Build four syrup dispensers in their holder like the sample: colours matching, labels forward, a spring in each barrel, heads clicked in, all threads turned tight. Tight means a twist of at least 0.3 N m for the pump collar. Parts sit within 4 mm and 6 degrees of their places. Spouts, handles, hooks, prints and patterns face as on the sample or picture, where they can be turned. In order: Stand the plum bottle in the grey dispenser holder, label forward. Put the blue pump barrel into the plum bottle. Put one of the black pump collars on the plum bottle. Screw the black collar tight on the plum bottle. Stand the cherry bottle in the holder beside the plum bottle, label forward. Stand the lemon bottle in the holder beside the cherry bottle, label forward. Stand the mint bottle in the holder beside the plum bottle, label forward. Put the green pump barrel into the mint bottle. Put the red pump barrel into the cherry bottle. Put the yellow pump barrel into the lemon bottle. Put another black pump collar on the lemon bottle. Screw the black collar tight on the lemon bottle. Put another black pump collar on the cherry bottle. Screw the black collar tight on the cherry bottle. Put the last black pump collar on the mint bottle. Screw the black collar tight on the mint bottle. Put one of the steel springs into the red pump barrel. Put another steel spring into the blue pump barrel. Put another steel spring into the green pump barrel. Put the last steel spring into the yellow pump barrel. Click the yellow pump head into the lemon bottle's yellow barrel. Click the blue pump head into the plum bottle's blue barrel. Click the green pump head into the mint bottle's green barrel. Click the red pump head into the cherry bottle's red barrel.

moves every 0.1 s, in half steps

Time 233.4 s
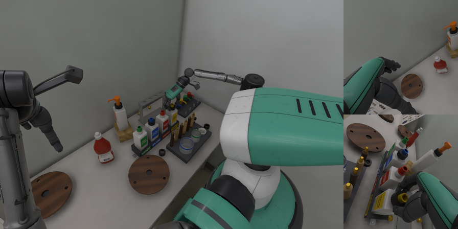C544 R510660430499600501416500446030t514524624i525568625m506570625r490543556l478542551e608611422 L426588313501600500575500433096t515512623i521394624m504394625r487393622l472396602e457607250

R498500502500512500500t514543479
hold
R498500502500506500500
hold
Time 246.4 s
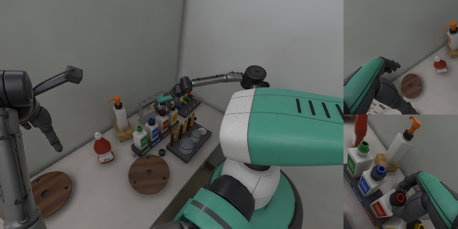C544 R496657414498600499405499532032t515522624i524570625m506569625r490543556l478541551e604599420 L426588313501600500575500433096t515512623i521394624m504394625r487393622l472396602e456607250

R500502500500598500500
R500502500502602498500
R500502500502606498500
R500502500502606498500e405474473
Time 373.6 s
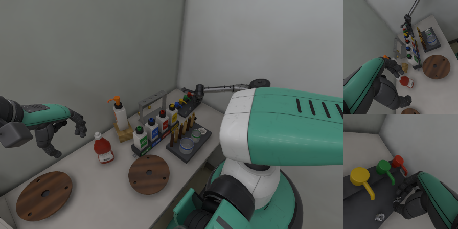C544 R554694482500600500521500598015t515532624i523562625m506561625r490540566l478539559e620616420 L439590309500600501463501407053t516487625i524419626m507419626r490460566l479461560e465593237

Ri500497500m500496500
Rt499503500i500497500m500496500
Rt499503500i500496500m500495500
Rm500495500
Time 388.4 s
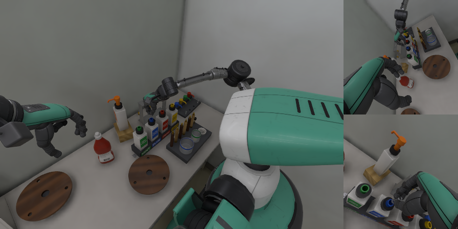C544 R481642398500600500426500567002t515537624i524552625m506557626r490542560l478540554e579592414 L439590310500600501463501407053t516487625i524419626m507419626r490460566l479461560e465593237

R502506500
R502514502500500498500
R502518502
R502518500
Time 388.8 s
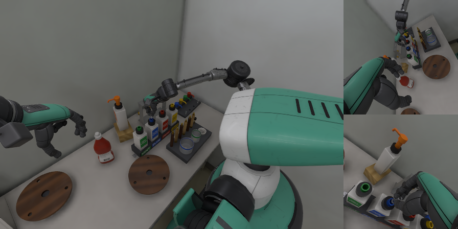C544 R481645398501600500426501567002t515537624i524552625m506557626r490542560l478540554e579593414 L439590309500600501463501407053t516487625i524419626m507419626r490460566l479461560e465593237

R502520500
R500522500
R500522500
R500520500
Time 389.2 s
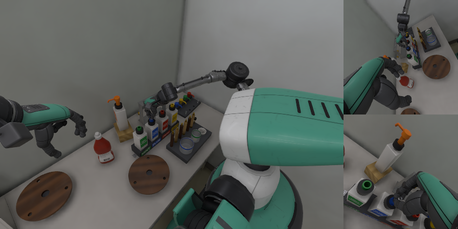C544 R481649398501600500426501567002t515537624i524552625m506557626r490542560l478540554e578595415 L439590309500600501463501407053t516487625i524419626m507419626r490460566l479461560e465593237

hold
hold
hold
Rt500504499i500499500m500497499
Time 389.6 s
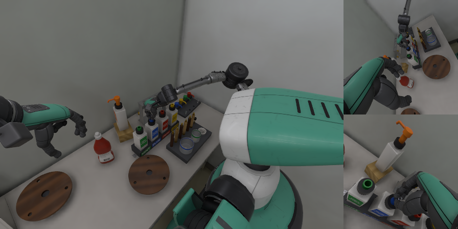C544 R481651398501600500426501567002t515537624i524552625m506557626r490542560l478540554e578595415 L439590309500600501463501407053t516487625i524419626m507419626r490460566l479461560e465593237

R500500500t500499500i500499500m500499500
Ri500501500m500501500
Rt500498500i500502500m500502500
Rt500498500i500503500m500503500
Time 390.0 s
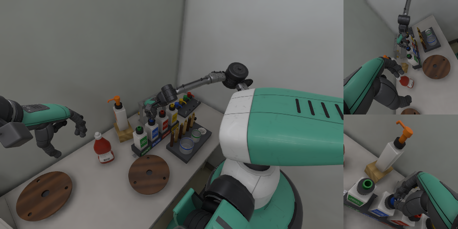C544 R481651398501600500426501567006t515535625i524553626m506559626r490542560l478540554e578595415 L439590309500600501463501407053t516487625i524419626m507419626r490460566l479461560e465593237

Rt500497500i500504500m500503500
Rt500493500i500512500m500507500r500500502l500500502
Rm500505499l500500503
hold
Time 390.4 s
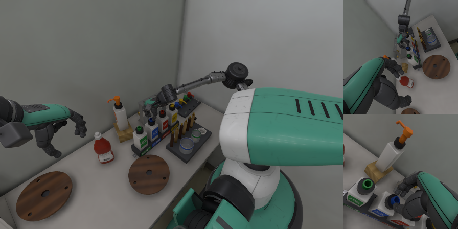C544 R481651398501600500426501567021t515529625i524564626m506565626r490542561l478540556e578595415 L439590309500600501463501407053t516487625i524419626m507419626r490460566l479461560e465593237

Rr500500502
Rr500500502l500500502
Rr500500502
Rr500500502
hold
R502490500r500499501l501499501
R502474500r500499501e505482495
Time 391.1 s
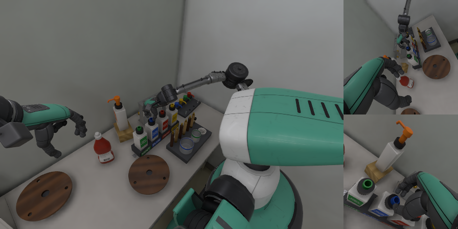C544 R481650398501600500426501567023t515528625i524566626m506566625r490541565l478540559e578595415 L439590309500600501463501407053t516487625i524419626m507419626r490460566l479461560e465593237

R513464514500506500500
R534464538500518500500r500499501
R554474562500530500500
R566488574500536500500
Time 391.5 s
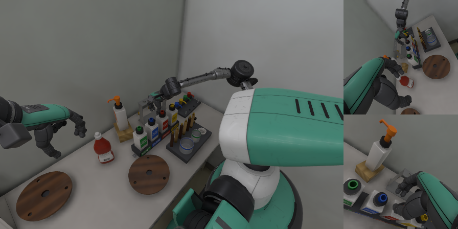C544 R488643405500600500434500575023t515528625i524566626m506566625r490540566l479539559e585592416 L439590309500600501463501407053t516487625i524419626m507419626r490460566l479461560e465593237

R572498581500538500500e558504513
R572500581502540500500e557504511
R572500581502540500500e555504507
R572500581500540500500
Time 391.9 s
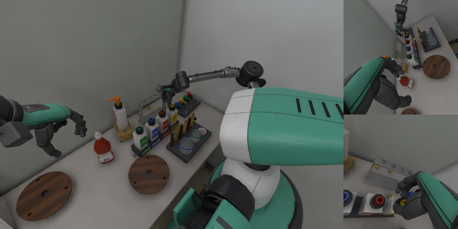C544 R503643422500600500458500591023t515528625i524566626m506566625r490540566l479539559e598593418 L439590309500600501463501407053t516487625i524419626m507419626r490460566l479461560e465593237

R572506581500538500500
R570516582502538498500
R567536576502536498500
R561556569502534500500e533522503
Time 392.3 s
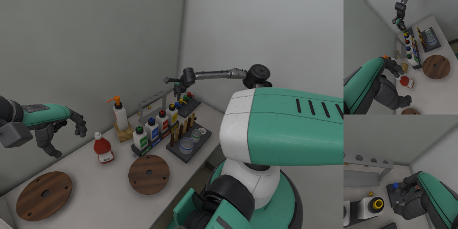C544 R518647439500600500485500599023t515528625i524566626m506566625r490540566l479539559e608598420 L439590309500600501463501407053t516487625i524419626m507419626r490460566l479461560e465593237

R556572562500530500500
R551578557500528500500
R548582555502528500500
R548584553502526500500
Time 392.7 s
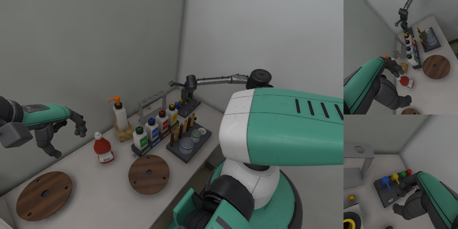C544 R529663451500600500507500600023t515528625i524566626m506566625r490540566l479539559e613605421 L439590309500600501463501407053t516487625i524419626m507419626r490460566l479461560e465594237

R543588548502522500500
R532590536500518500500e501526504
R521580522500512500500e491516504
R510558510
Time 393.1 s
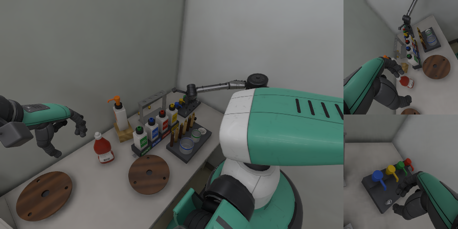C544 R536682459500600500520500598023t515528625i524566626m506566625r490540566l479539559e613610421 L440590310500600501463501407053t516487625i524419626m507419626r490460566l479461560e465593237

R503534504
R500514500
hold
hold
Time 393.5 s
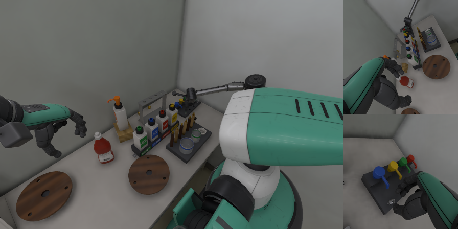C544 R537687460500600500521500598023t515528625i524566626m506566625r490540566l479539559e612612422 L439590309500600501463501407053t516487625i524419626m507419626r490460566l479461560e465594237

R500506500
R502516500
R502526500
R500530500
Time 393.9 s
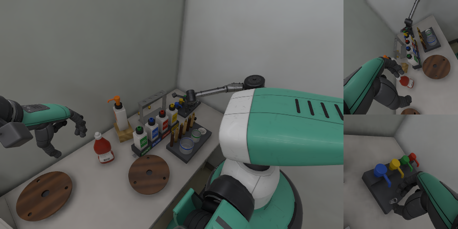C544 R537691460500600500521500598023t515528625i524566626m506566625r490540566l479539559e612613422 L439590309500600501463501407053t516487625i524419626m507419626r490460566l479461560e465594237

R500526500
R500518498
R500510500
hold
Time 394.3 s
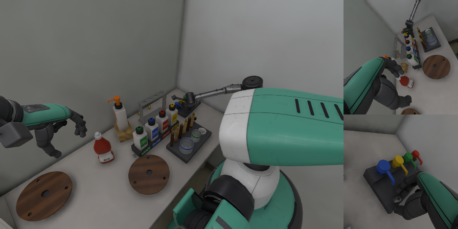C544 R537694460500600500520500598023t515528625i524566626m506566625r490540566l479539559e611614422 L439590309500600501463501407053t516487625i524419626m507419626r490460566l479461560e465594237

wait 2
Rt500506500i500494500m500495500
hold
Rt500506500i500493500m500495500
Rt500505500i500493500m500495500
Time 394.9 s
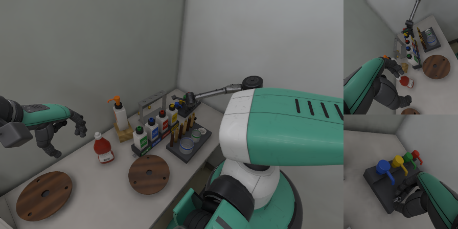C544 R537694460500600500520500598012t515533625i524560626m506561625r490540566l479539559e611614422 L439590309500600501463501407053t516487625i524419626m507419626r490460566l479461560e465594237

Rt500505500i500493500m500495500
Rt500505500i499493500m500495500
Rt500500499i499498499m500495500
Rt500505498i499496498m500499499
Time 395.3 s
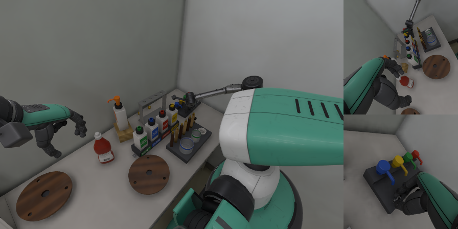C544 R537694460500600500520500598005t515535625i524555627m506556626r490540566l479539559e611614422 L439590309500600501463501407053t516487625i524419626m507419626r490460566l479461560e465594237

R502500500500502500500t501509497i499495497m500498498r500501498l500500498
Ri500498498r500500497
R500492498t502509498i500500499r500500497l501500497
R500478498t502507499i500501500r500500497
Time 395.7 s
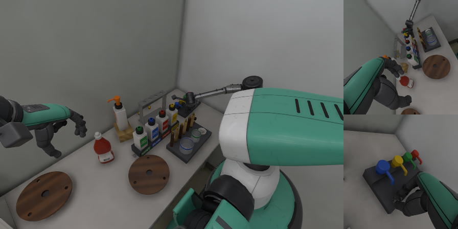C544 R537694460500600500521500598003t514536625i524551626m507557625r490540563l478539557e611614422 L439590310500600501463501407053t516487625i524419626m507419626r490460566l479461560e465594237

R500456498l501501498
R497432496500498500500r500501498e513474495
R492416489500494500500t502507498
R481404479500490500500
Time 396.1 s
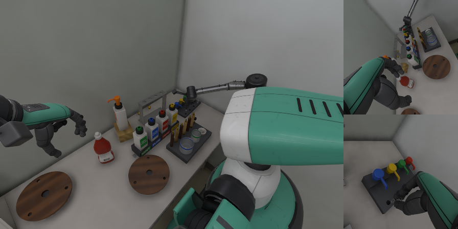C544 R536680459499600501519500598003t514536625i524550626m507557625r490541561l479540555e613610421 L440590310500600501463501407053t516487625i524419626m507419626r490460566l479461560e465593237

R470408465500484500500
R458410456500478500500
R455416448500474500500t501507498m499496499r500500499l500500499e489466494
R454418446500474500500
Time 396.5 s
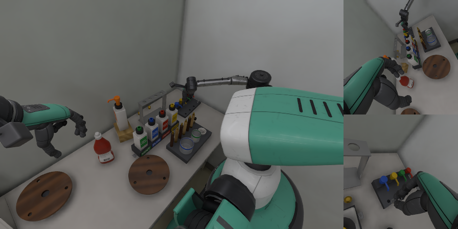C544 R528662450499600501505499600002t515536625i524550626m506557626r490541561l479540555e613604420 L439590310500600501463501407053t516487625i524419626m507419626r490460566l479461560e465593237

R454418446500474500500m500495498r500501498
R452416447500474500500
R451422443500474500500
R449428439500472500500
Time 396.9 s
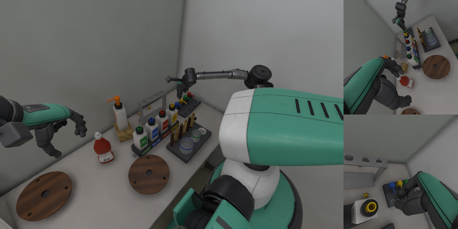C544 R518645438499600501486499599002t515536625i523550626m507557626r490542559l479540554e608598419 L440590309500600501463501407053t516487625i524419626m507419626r490460566l479461560e465594237

R442448434498468500500e463468491
R436474427498464500500e457472490
R433492424500462500500
R431498422500462500500
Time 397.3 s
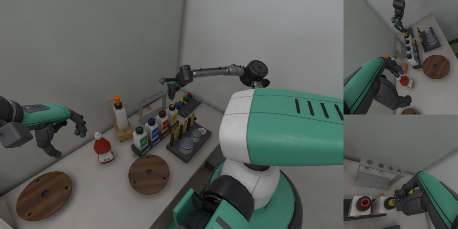C544 R505638423500600501461499592002t515536625i523550626m507557626r490542559l479540554e599592418 L439590309500600500463501407053t516487625i524419626m507419626r490460566l479461560e465594237

R431500422500462500500
R433502422500462500500e447488489
R433500422498462500500e448488486
R432500420498462502500e443492483
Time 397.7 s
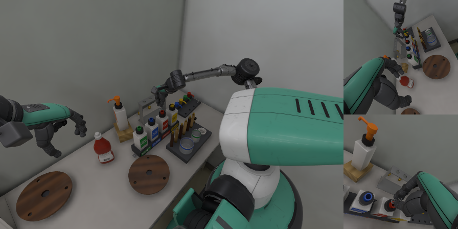C544 R490637407500600501437499578002t515536625i523550626m507557626r490542559l479540554e587590416 L439590310500600501463501407053t516487625i524419626m507419626r490460566l479461560e465593237

R432502420500462502500
R431498422500462502500
R434500426498464500500
R436504427498466500500e440506476
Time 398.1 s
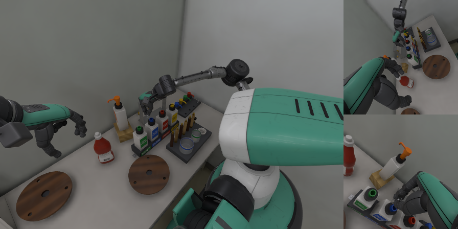C544 R475638391500600501418499557002t515536625i523550625m507557626r490542559l479540554e574590412 L439590310500600501463501407053t516487625i524419626m507419626r490460566l479461560e465594237

R449512443500472502500e455506481
R471522467500484502500e473508489
R489526488e492510500
R500514498498498500500
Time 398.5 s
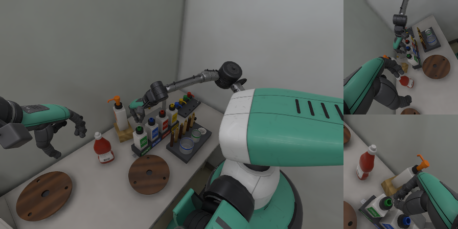C544 R468642382500600501411499546002t515536625i523550625m507557626r490542559l479540554e567592409 L439590309500600501463501407053t516487625i524419626m507419626r490460566l479461560e465594237

hold
R502498500500500502500
hold
hold
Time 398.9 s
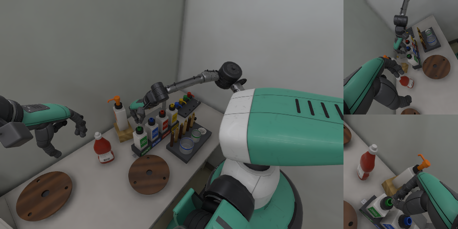C544 R468642382499600501411499545002t515536625i523550625m507557626r490542559l479540554e567592409 L439590309500600501463501407053t516487625i524419626m507419626r490460566l479461560e465594237

R498506498502500498500
R497512496504500497500t500507498l500500499
R497516496
R500518498502500500500
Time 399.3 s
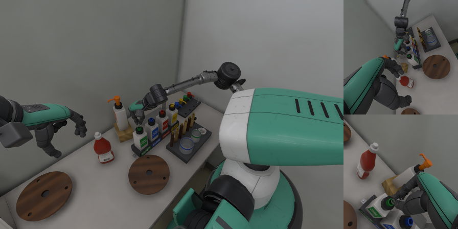C544 R467644382500600502411499546002t514536625i523550625m507557626r490542559l478540553e566592408 L439590309500600501463501407053t516487625i524419626m507419626r490460566l479461560e465594237

R502522498
R502524500
R500526500
R500524500
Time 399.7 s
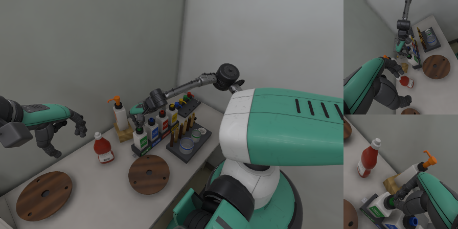C544 R467649382500600503411499545002t514536625i523550625m507557626r490542559l478540553e565595409 L439590309500600501463501407053t516487625i524419626m507419626r490460566l479461560e465594237

R500514500
hold
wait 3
R500502500
hold
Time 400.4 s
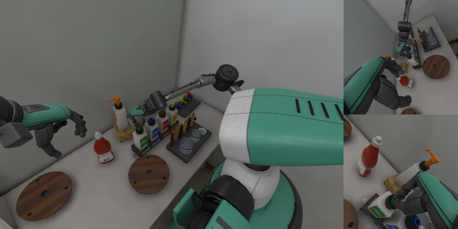C544 R467651382500600503411499546002t514536625i523549625m507557625r490542559l478540553e565595409 L439590309500600501463501407053t516487625i524419626m507419626r490460566l479461560e465594237

hold
Rt500504499i500501500m500498499
Rt500501500m500500501
Rt500499500m500501500
Rt501499500i500503501m500502500
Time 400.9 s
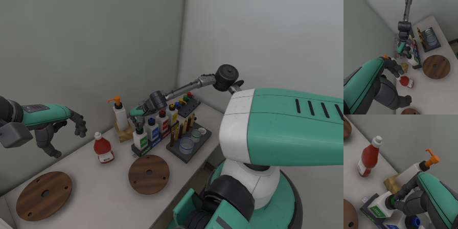C544 R467651382500600503411499546003t514534625i523548625m507557625r490542559l478540553e565595409 L439590309500600501463501407053t516487625i524419626m507419626r490460566l479461560e465594237

Rt501499500i501506502m500503500
Rt501498499i501509502m500504500
Rt500493499i502517500m500510500r500500502l500500502
R500502502t500493499i501521500m500510500r500498503l500499504
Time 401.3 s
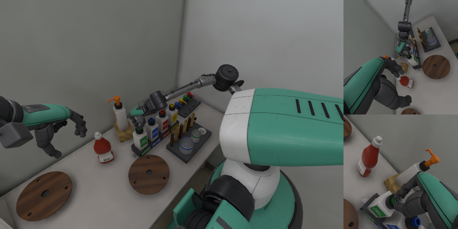C544 R467651381500600503411499545010t515532625i523552626m507563625r490542559l478540554e565595409 L440590309500600501463501407053t516487625i524419626m507419626r490460566l479461560e465594237

Rt500496500i501523498m500505500r500498504
Ri500509499m500499500r500498503l501499504
Ri500498500r500500502l501500502
Rr500500502l501500502
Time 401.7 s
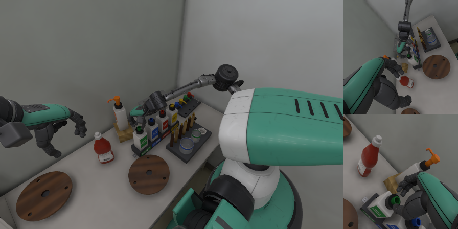C544 R467652382500600503411499546026t514527625i524570625m507566625r490540564l479539558e565596409 L439590310500600501463501407053t516487625i524419626m507419626r490460566l479461560e465594237

Ri500496501r500500502l500500501
Ri500498500r500500502
R500490500
R502474500e503484495
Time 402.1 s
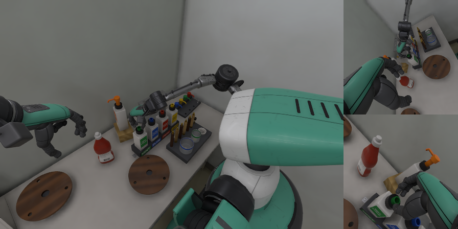C544 R467651382500600503411499545023t515527625i524566625m507566625r490540566l479539559e565595409 L439590310500600501463501407053t516487625i524419626m507419626r490460566l479461560e465594237

R513464514500506500500
R532462536500518500500
R549472559500528500500
R562486573500534500500e556492523
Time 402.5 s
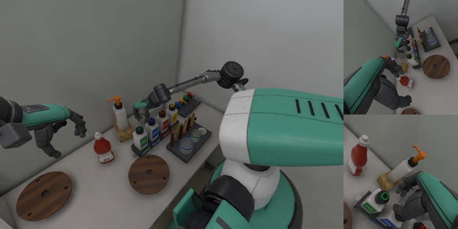C544 R473644388500600503417499555023t515527625i524566625m507566625r490540566l479539559e571592411 L439590309500600501463501407053t516487625i524419626m507419626r490460566l479461560e465593237

R568496582500538500500e562494524
R568500582500538500500e562498522
R568500582500538500500e557504519
R570502582500538498500e559504516
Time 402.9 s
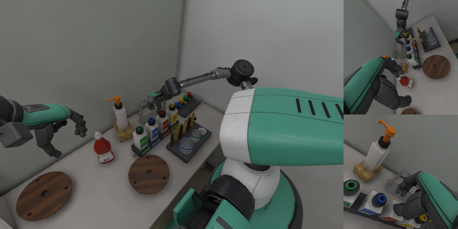C544 R488644406500600502435499576023t515527625i524566625m507566625r490540566l479539559e585592416 L439590309500600501463501407053t516487625i524419626m507419626r490460566l479461560e465593237

R568500582500538498500e556504513
R568498582500538500500e555506511
R568500582500538500500e553510509
R568498582500538500500
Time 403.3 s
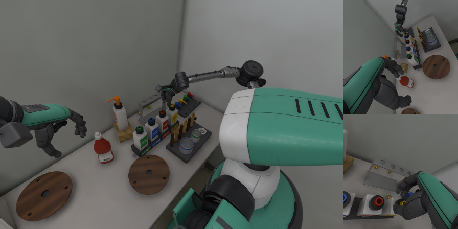C544 R503644423500600501459499591023t515527625i524566625m507566625r490540566l479539559e597593418 L439590309500600501463501407053t516487625i524419626m507419626r490460566l479461560e465594237

R568500582500538498500
R568502582500538498500
R568512580502538500500e537512503
R568522580502538500500
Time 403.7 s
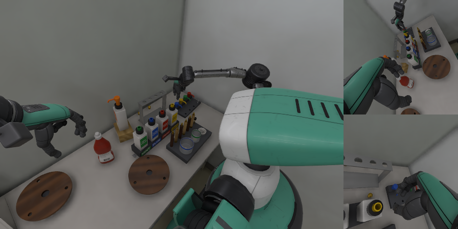C544 R515644438500600500482500598023t515527625i524566625m507566625r490540566l479539559e607597419 L439590309500600501463501407053t516487625i524419626m507419626r490460566l479461560e465593237

R567532578500538500500
R564544575500536500500 L500500500
R562550575502534500500
R560552573502534500500e518516500
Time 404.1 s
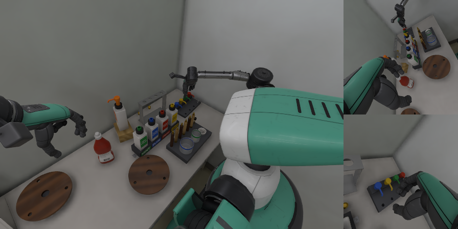C544 R531653456500600500512500599023t515527625i524566625m507566625r490540566l479539559e613602420 L439590310500600501463501407053t516487625i524419626m507419626r490460566l479461560e465593237

R560554573500534500500
R560552573500534500500
R562550573500534500500
R562552571502534500500
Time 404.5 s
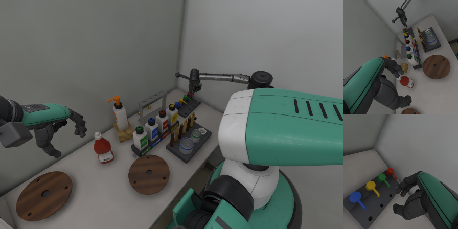C544 R544665472500600500537500593023t515527625i524566625m507566625r490540566l479539559e616607420 L439590310500600501463501407053t516487625i524419626m507419626r490460566l479461560e465594237

R562552571502534500500
R560554571502534500500e487514505
R557556568500532500500e482512504
R552558563502528500500e478518504
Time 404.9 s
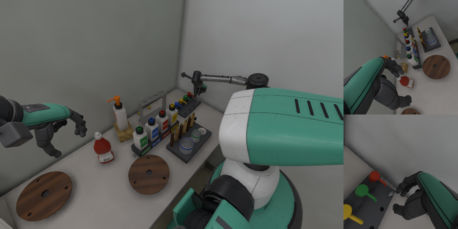C544 R557676487500600500558500581023t515527625i524566625m507566625r490540566l479539559e613610421 L439590310500600501463501407053t516487625i524419626m507419626r490460566l479461560e465593237

R540556545502522500500e478520504
R521548524502512500500
R506530509
R500514502
